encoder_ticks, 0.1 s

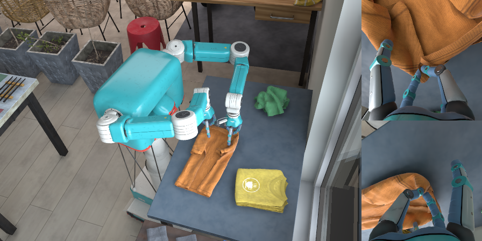R joints 105 5 -91 96 92 -66 82, 285 117 71, 5 6 -100, 87 48 7, 0, tips 0 -1 123, 76 0 122, 0 12 122, -75 0 122. L joints 76 45 -77 108 -98 80 -94, 415 131 51, 0 -5 -100, -99 -13 1, 0, tips 0 7 121, 75 0 122, 0 -1 123, -85 0 117. Torso joints 411. Base. Camera 841 -870 1369, -40 54 -74, 87 48 -12
3238,2099,1014,3139,3093,1292,2984,0,0,-1,123,76,0,122,0,12,122,-75,0,122,2911,2564,1172,3279,934,2956,976,0,0,7,121,75,0,122,0,-1,123,-85,0,117,411,0,0,2048

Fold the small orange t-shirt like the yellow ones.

3220,2085,1000,3131,3070,1311,2993,0,0,28,96,76,0,122,0,-28,85,-75,0,122,2903,2564,1163,3282,921,2955,978,0,0,-21,99,75,0,122,0,37,79,-85,0,117,412,0,0,2048
